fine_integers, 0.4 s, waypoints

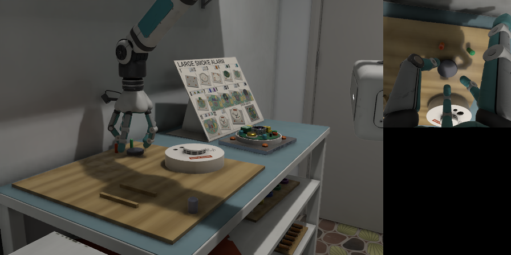R 715 -183 48, 0 0 -100, -84 -54 0, 59, tips 0 -37 147, 111 -36 131, 22 31 146, -22 30 146, -112 -37 130. Base. Camera 187 655 326, 38 -90 -23, -92 -39 0
71461,-18251,4841,27591,-15006,24,5886,0,-3718,14657,11097,-3629,13090,2241,3071,14643,-2180,3002,14649,-11239,-3676,12956,0,0,0

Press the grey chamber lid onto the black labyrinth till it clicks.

71580,-18375,2427,27590,-15006,23,5897,0,-3676,14655,11318,-3701,12866,2267,3089,14658,-2143,2987,14642,-11278,-3696,12916,-5,2,0
